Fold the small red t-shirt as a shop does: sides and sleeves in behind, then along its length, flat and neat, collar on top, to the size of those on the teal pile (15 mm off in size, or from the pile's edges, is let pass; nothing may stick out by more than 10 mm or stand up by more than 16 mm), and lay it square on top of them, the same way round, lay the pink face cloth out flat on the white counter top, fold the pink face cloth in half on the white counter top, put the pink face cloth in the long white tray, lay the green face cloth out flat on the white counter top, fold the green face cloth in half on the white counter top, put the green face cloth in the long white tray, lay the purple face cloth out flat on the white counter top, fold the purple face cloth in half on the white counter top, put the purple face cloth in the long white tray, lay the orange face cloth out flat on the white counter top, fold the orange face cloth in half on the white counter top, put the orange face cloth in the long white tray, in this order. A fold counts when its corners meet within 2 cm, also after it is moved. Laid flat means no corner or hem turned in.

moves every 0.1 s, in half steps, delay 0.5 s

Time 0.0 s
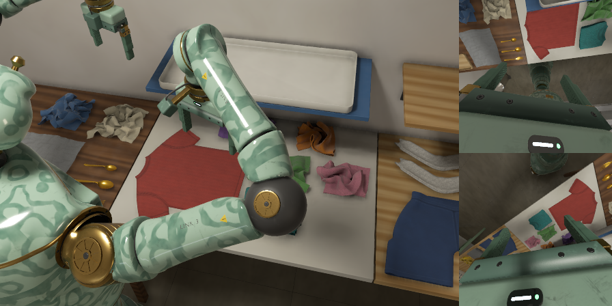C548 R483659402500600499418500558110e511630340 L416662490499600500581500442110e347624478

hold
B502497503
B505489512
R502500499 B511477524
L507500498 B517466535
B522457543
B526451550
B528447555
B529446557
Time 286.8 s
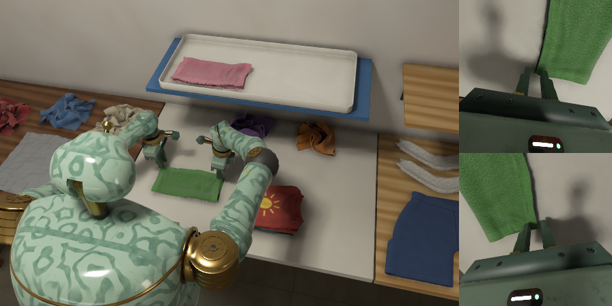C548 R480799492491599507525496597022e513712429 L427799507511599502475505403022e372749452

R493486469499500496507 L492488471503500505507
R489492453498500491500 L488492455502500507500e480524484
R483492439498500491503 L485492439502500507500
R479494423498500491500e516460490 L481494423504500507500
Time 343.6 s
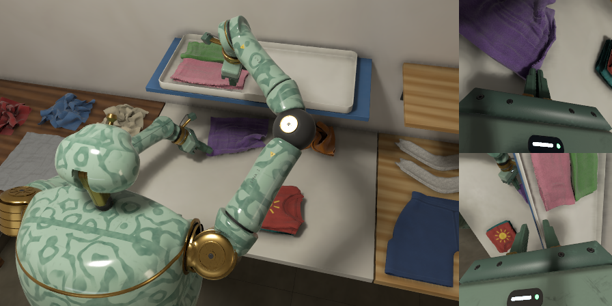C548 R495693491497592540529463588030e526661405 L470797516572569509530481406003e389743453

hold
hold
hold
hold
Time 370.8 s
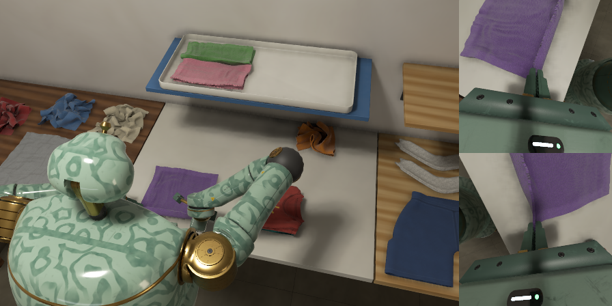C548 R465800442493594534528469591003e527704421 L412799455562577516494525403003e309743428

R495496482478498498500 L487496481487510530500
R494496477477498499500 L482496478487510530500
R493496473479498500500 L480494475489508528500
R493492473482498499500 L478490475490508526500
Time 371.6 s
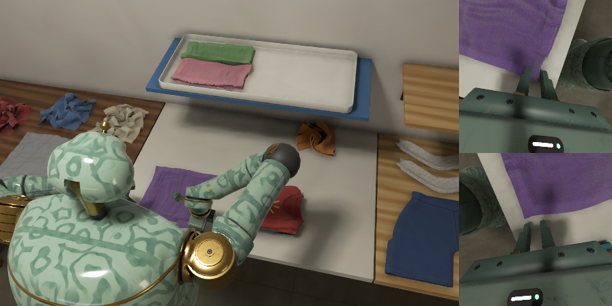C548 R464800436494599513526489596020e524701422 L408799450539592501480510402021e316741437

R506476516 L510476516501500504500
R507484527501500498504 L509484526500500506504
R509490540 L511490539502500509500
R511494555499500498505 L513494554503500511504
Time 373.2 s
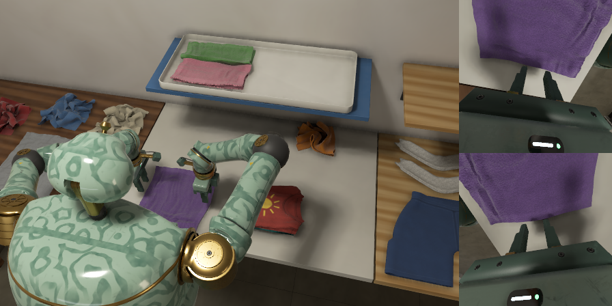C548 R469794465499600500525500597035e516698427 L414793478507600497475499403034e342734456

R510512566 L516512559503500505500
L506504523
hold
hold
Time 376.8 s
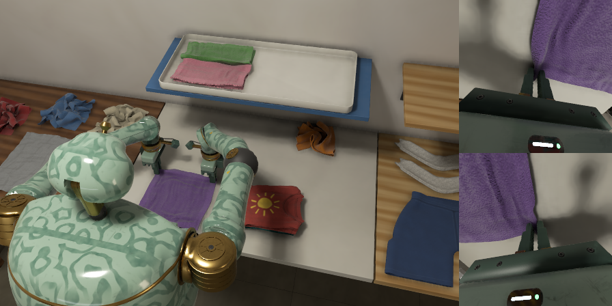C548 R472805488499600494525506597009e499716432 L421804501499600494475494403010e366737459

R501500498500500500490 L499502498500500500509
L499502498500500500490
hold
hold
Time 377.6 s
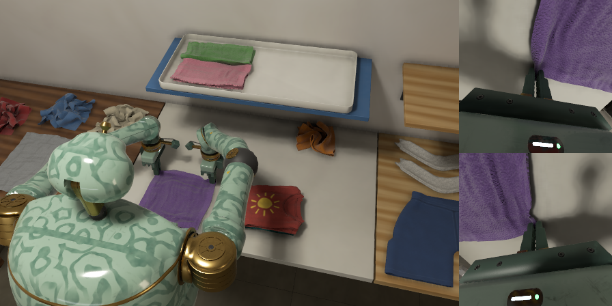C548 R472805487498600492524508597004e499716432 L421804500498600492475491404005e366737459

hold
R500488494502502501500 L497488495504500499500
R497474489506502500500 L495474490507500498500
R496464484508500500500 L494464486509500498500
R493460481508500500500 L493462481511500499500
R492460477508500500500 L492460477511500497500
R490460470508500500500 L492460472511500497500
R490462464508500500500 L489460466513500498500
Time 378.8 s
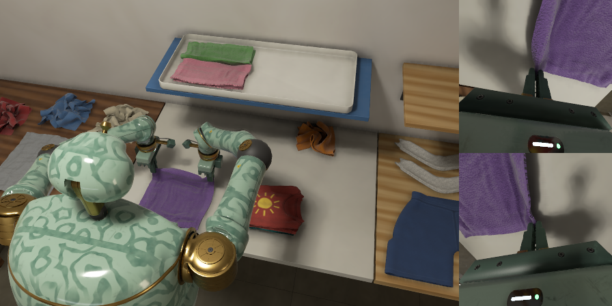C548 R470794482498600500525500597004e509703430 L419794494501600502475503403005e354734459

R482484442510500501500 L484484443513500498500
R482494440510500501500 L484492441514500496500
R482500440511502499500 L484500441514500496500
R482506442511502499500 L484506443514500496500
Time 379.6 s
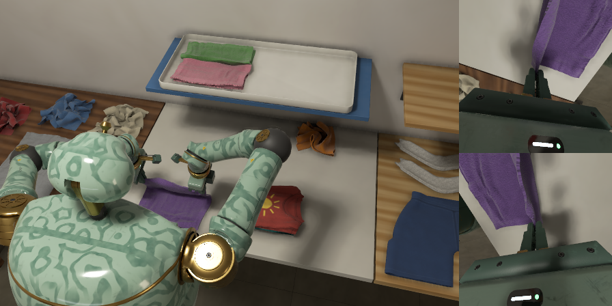C548 R464786460497599516526485595004e519689424 L413785472506597522476523406005e337731456

R489530467510502501500 L489530467513500498500
R492532472510502501500 L493532473512500495500
R494532479510500501500 L494532477511500497500
R496532486508500500500 L494532484511500497500
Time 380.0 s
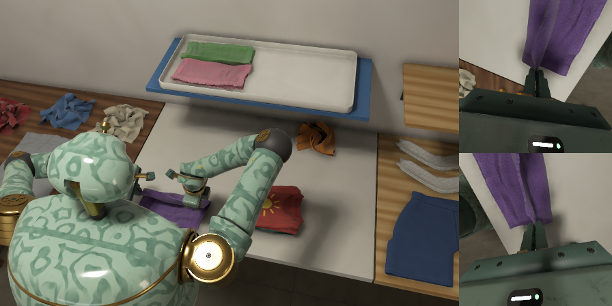C548 R461790449497597523526479594004e518691424 L410789462508594532476533409005e333736452

R497528489508500500500 L497530489509500497500
R498518493 L498518493507500498500
hold
hold
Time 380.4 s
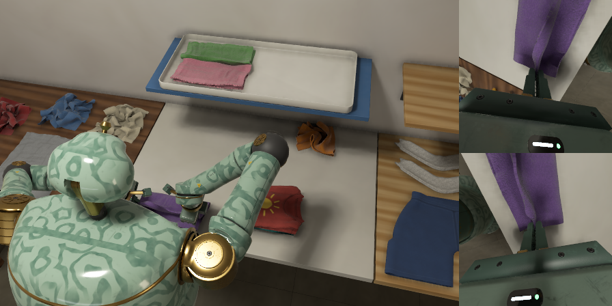C548 R459796443497595530527472592004e517697426 L408795456510591540477541412005e331742448

hold
hold
R498500493496500499514 L498504493493500502513
R496500484490500499518 L496506486484500504518
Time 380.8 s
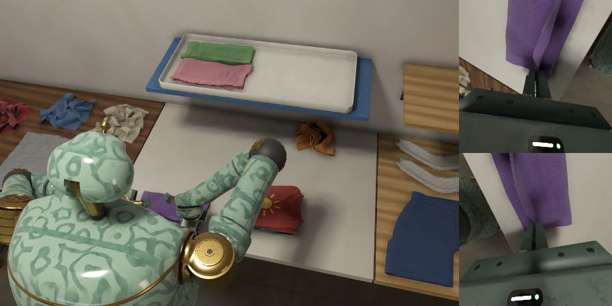C548 R458800441496594533527469591004e516702427 L408800454512589544478546414005e331745445

R495500482484500497500 L495502482477500506500
R495496482480500496500 L495496482473500507500
R494496479480498496500e486484506 L494494479471500508500
R494496477480498498500e484484506 L493496475471500508500
R495496475480500498500e486490504 L492494472473500507500
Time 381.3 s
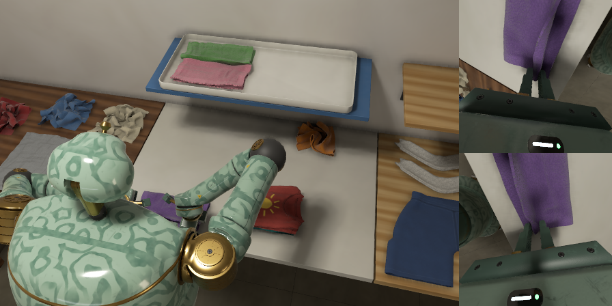C548 R458800440497595530527472592022e516701427 L407800453510591539477541412023e331745446

R495492475482500497500e493494502 L490492472475500505500
R494482477484498497500e496486501 L490482476480500504500
R494472484486498498500 L495472482482500505500
R497464495 L500464494
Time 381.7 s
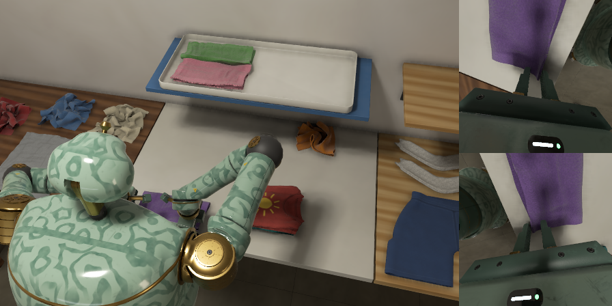C548 R457800436499599516525485595022e513698428 L406800449505598520475521405023e331742448

R503464505498500499505 L503462505496500501505
R506472514496500501500 L506472516496500501500
R507484525493500502507 L509484526493500502506
R511492541489500503500 L513494541491500503500
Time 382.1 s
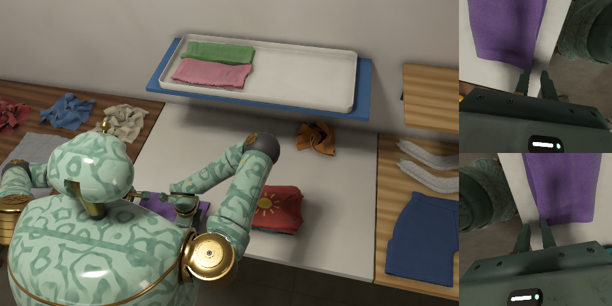C548 R456797432501600504525496597022e512695428 L404796444502600505475505403023e331738450

R517498555489500503500 L518498558489500503503
R522502571489500503500 L523502576487500502500
R527506583489500503500 L528508588489500503500
R528510588489500503500 L527512592489500503500
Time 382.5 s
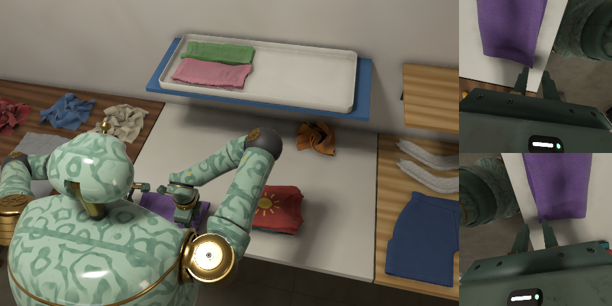C548 R457791435500600501525499597034e514691427 L405790447500600501475501403034e333734453

R527512579491500503503 L525514585491500502500
R517506549 L516508553
hold
hold
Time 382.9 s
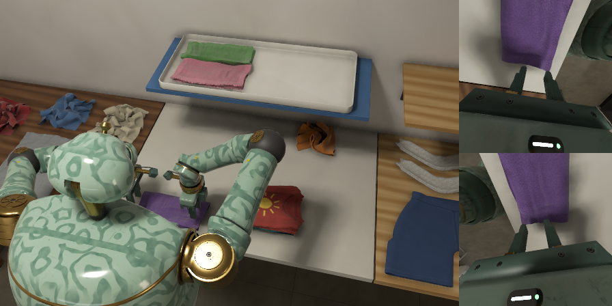C548 R461791449498600493525508597034e515694427 L410791462498600492475492404037e339732456

hold
R500500500
hold
hold
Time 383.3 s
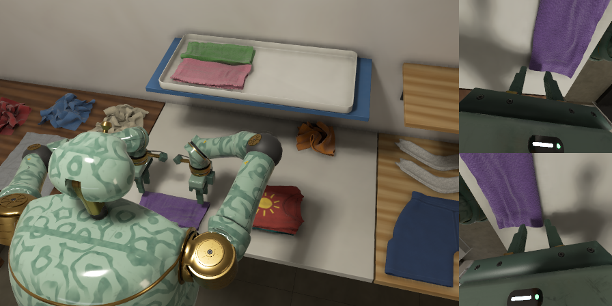C548 R465793460497599488525513596037e513698428 L413793474497599487475487404037e346733458

hold
hold
R502512499 L502512501
R504524499 L502522499
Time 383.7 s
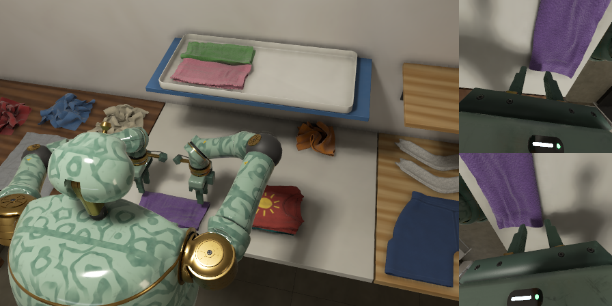C548 R465793460497599488525512596037e513698428 L413793474497599488475488404037e346733458

R507534498 L502530499
R507534498 L502530499
R505532497 L502530499
R502528499 L502528499
R501524498 L501524498
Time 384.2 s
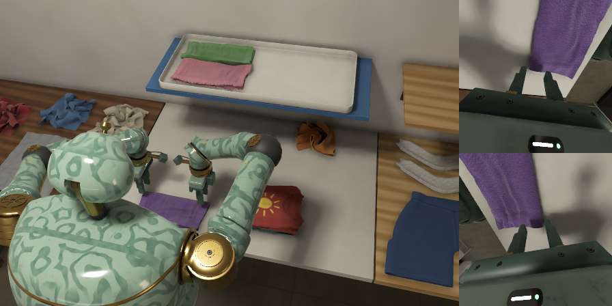C548 R465796460497599488525512596037e513700428 L414795474497599488475488404037e346734458

R500518500 L501516498
L501508498
R500504500
hold
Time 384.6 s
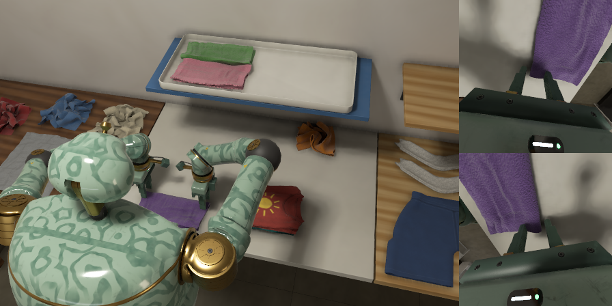C548 R466802460497599488525512596037e513704429 L414802474497599488475488404037e348738457

hold
R501502498496500501497 L499502498498500501500
R499502496493500502492 L499502496493500502493
R498502493493500502500 L500502494491500503500
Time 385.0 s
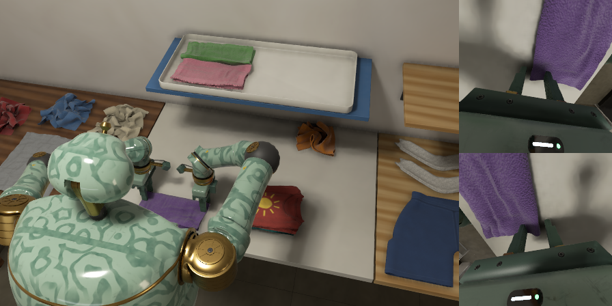C548 R466805460497599488525512596037e512706429 L414804473497599488475488404037e348739456

R498502493493500502494 L498500493491500502491
R498502493493500502500 L498500493493500502500
R498502493493500502490 L498502493493500502490
R498502493491500502490 L498502493493500502490
R498502491491500502495 L498500493491500502496
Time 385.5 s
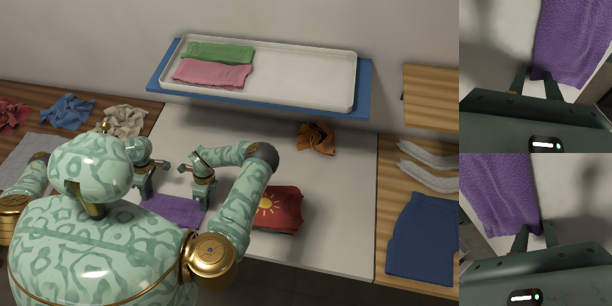C548 R466805460496599485524515596029e512707429 L414804473496599485475485404030e349739456

R498502491491500502500 L497500495491500502500
R498502491491500502494 L498502493493500502494
R498502491491500502500 L498500493493500502500
R498502493493500502500 L498502493493500504500
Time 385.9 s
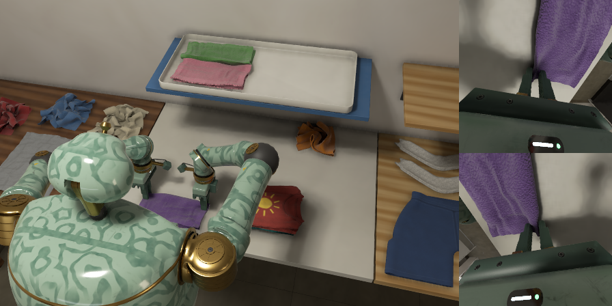C548 R466804459494598480524520595015e512708429 L414804472495598480476479405014e350739457

L499504496495500503500
R499502496 L499504496
R499502496498500499500
hold
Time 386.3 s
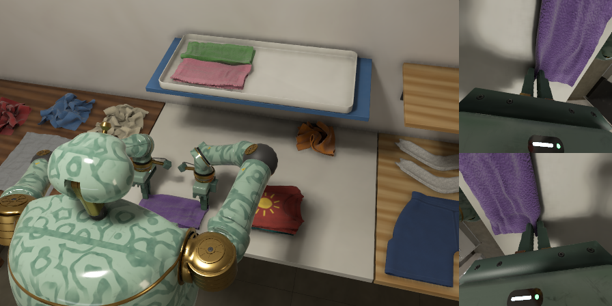C548 R465804458493596474524526593009e511709429 L414803471494597475476474407008e351738457

hold
hold
hold
hold
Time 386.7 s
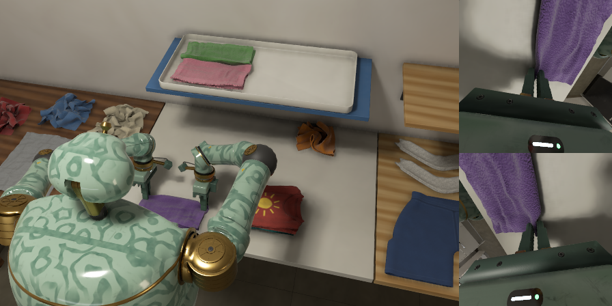C548 R465804457493596472524529593009e511710429 L414803470493596472476471407007e352738458

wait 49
R499488496502500501500 L499488498501500498500
R500470494506500500500 L497470495503500497500
R500456494508500500500 L498458493507500496500
R498450493506500500500 L500450494507500496490
R499446496506502500500 L501446496507500496500
R499442496508500500500 L501440498507498496500
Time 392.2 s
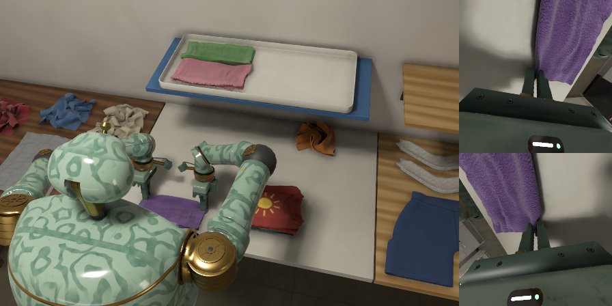C548 R465804457493596472524529593008e511709429 L414803470493596472476471407007e352738458

R501436496508500500490 L501436496507498496500
R502432494509500498500 L501430496507500496500e488468507
R501426496509502498500 L503426497507500496500
R501422496510500501500 L502422499507500496500
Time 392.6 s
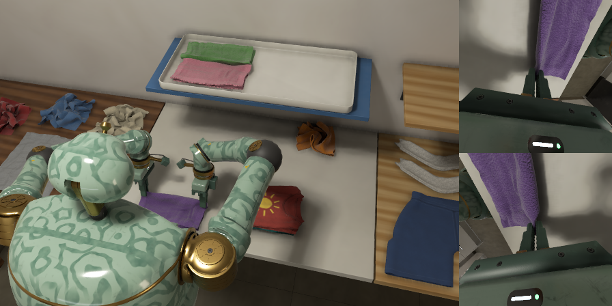C548 R465795456493597477524524594006e515701427 L413794469495597476476476406005e347732459

R502418499510500501500 L504416499510500495500
R504414499511500499500e513438470 L506412500510500495500
R506410500511502499500 L506410500510500495500
R506406502511500499500 L508408502510498495500
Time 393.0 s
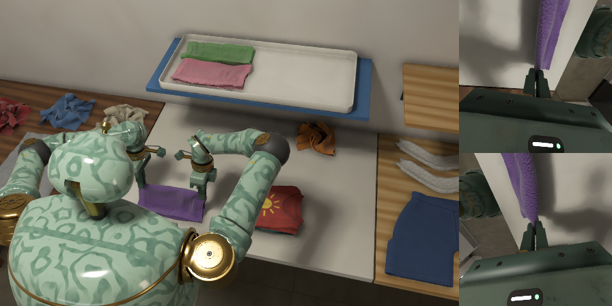C548 R465782455493598483525518595005e519690424 L414781469499598482476482405005e344725460

R509404505511500499500 L509404505510498495500
R509402505511500499500 L510402507510500495500
R510402507513502500500 L510402507510500495500
R512402508513502500500 L512402508510500495500e509444498
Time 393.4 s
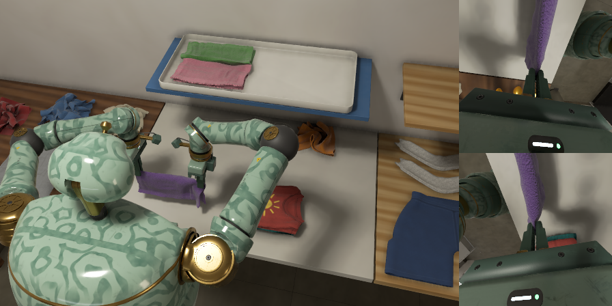C548 R466764456493599491525510596005e523678418 L415763469502599488475489404005e342714462

R514402510510500501500 L514402510510500495500e511446497
R513404512510500501500 L515402513510500495500
R514406515511500499500 L514404515510498495500
R516406515513500500500 L516406515511498493500
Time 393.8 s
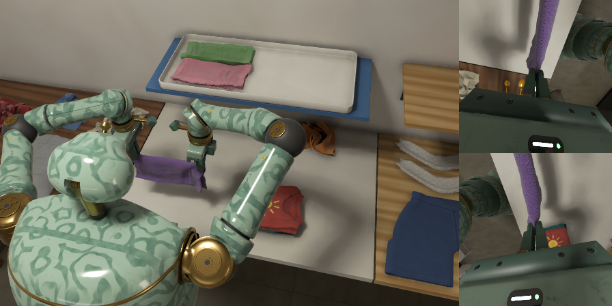C548 R468744457493600499526503597005e525668410 L417743470506600495476497403005e343700462

R516410517513502500500 L516410517512500493500
R516414517511502499500e487466475 L518414518510500495500
R517420520511500499500 L519420520509500497500
R518422522511500499500 L519424520510500495500
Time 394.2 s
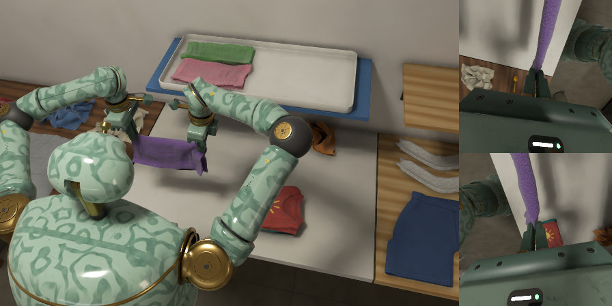C548 R471724460492599507526495596005e526660403 L419723473510599502476505403005e346688461

R519428520511500499500 L518428522510498495500
R517432520509502498500 L516432522510498495500
R516438522508502500500 L516438522507500496500e532474491
R516442522508500500500 L517442520507500496500e534476491
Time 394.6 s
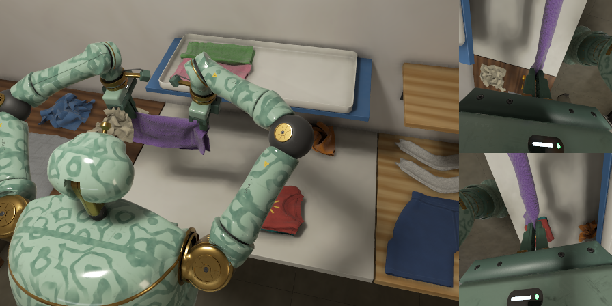C548 R474705463493599515527487596005e524653398 L423704477514599509477512403005e351677459

R516450522508500500500 L517448520507500496500e530478490
R516456517509500498500 L515456519507498496500e528482492
R509472511 L507474511
L503490503
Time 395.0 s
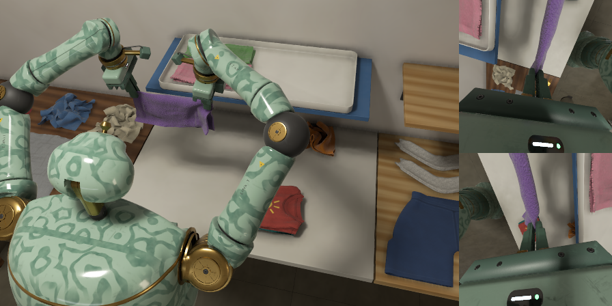C548 R478690468493597521527481594005e520650396 L427690482517597515478519404005e357669456

L500498500
hold
R499498498
L499500498502500501500
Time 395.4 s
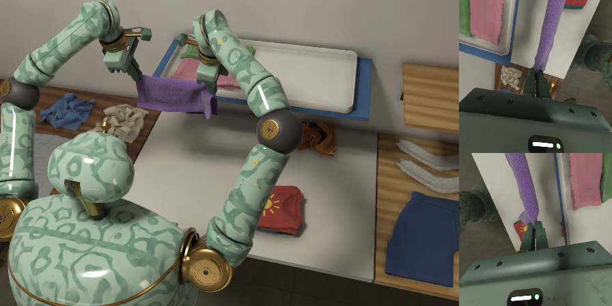C548 R482680472493596527527476593005e517648396 L430680486519596519479523405005e362665455

hold
hold
hold
hold
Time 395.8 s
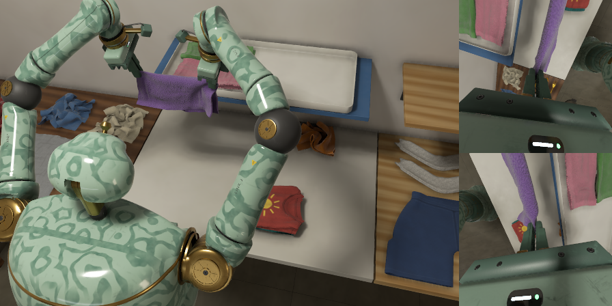C548 R482680473493596527527476593005e517648396 L430679486519596520479523405005e362665455

L501498498
hold
hold
hold
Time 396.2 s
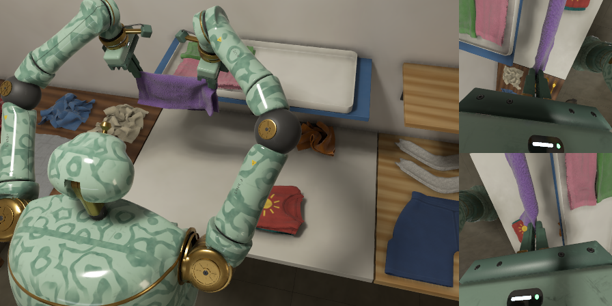C548 R482680473493596527527476593005e517648396 L430679486519596520479524405005e362665455

hold
hold
hold
hold
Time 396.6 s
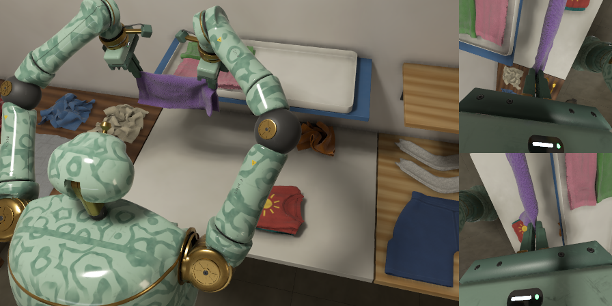C548 R482680473493596527527476593005e517648396 L430679486519596520479524405005e362665454

hold
hold
hold
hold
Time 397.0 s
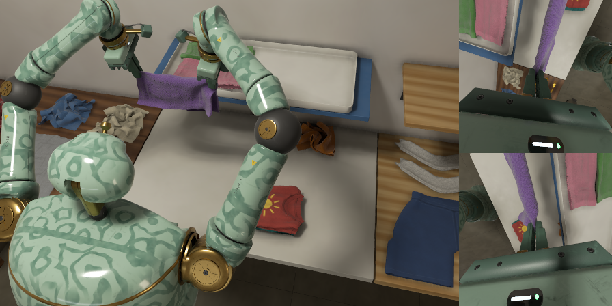C548 R482680473493596527527476593005e517648396 L430679486519596520479524405005e362665454

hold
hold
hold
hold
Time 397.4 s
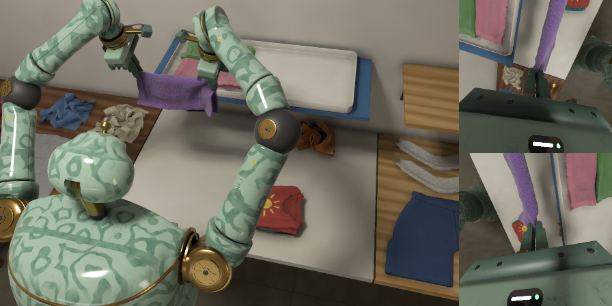C548 R482680473493596527527476593005e517648396 L430679486519596520479524405005e362665454

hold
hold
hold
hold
